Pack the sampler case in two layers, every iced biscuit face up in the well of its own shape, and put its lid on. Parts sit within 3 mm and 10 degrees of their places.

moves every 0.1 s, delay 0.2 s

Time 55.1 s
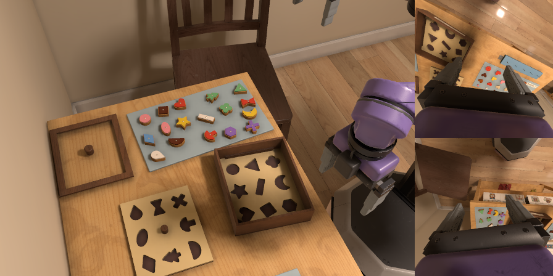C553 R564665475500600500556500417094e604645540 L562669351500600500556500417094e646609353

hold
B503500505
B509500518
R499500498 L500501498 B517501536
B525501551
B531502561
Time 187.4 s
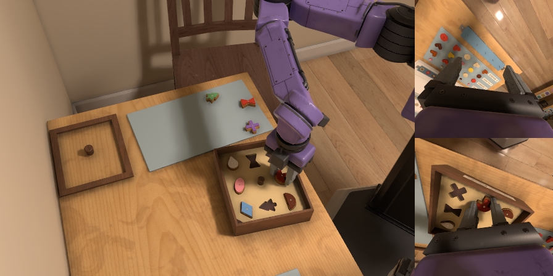C553 R543712385500600500575500434031e538651468 L579669298500600500581500441094e657609328

R500501500
hold
hold
hold
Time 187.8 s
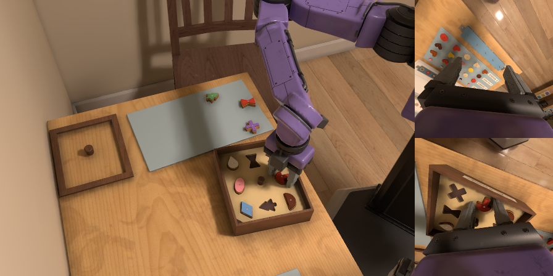C553 R543714385500600500575500434041e538651468 L579669298500600500581500441094e657609328

R500500500500500500492
hold
hold
hold
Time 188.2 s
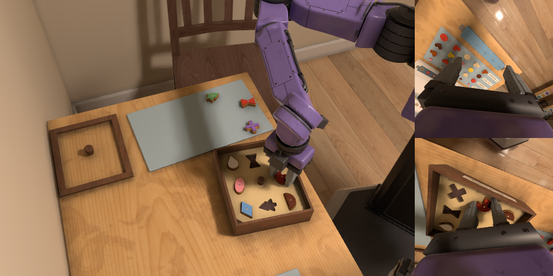C553 R543714385500600500575500434033e538651468 L579669298500600500581500441094e657609328

hold
R501492500
R501483500
R500472500
R500467502
R498475508500498500500
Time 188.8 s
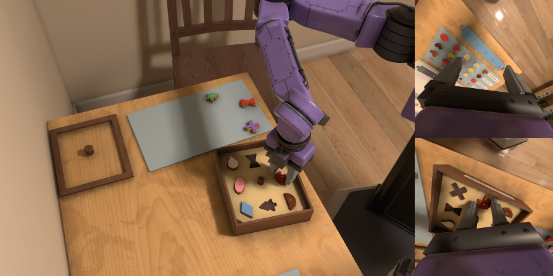C553 R543710385500600500575500434033e538651469 L579669298500600500581500441094e657609328

R495488516500496500509
R490498529500494500500
R487500539500493500500
R485500547500493500500
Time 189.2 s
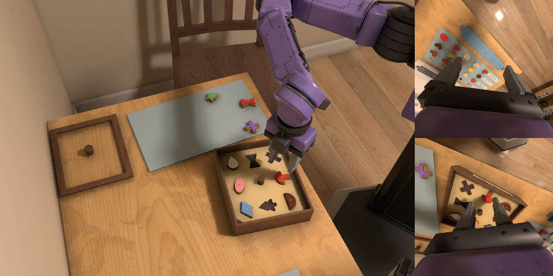C553 R542702389500600500577500436042e540650472 L579669297500600500581500441094e657609328

R484501551501493500500
R483506553501493500500e539513540
R483513553501492500500e541515535
R484520549501493500500e539514529
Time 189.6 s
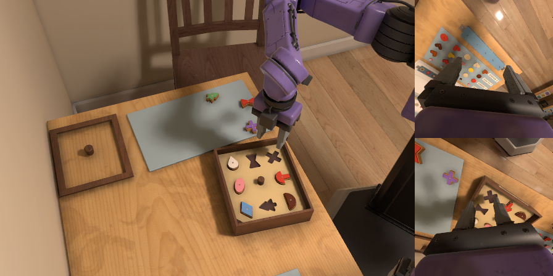C553 R536702406500600499583499444042e550656486 L579669298500600500581500441094e657609328

R486524543501493500500
R490525532501495500500
R493522521501496501500
R497514510
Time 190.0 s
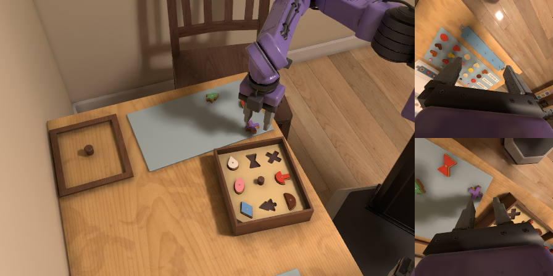C553 R530710424500600499588499452042e565662498 L579669298500600500581500441094e657609328

hold
R500501500500500500500
hold
hold
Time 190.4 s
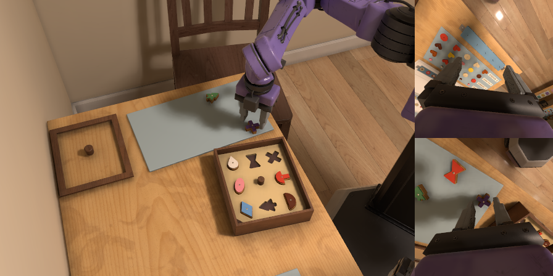C553 R529714427500600500589500454042e570664501 L579669298500600500581500441094e657609328

R500506500
R500512500
R500514500
R500511500
hold
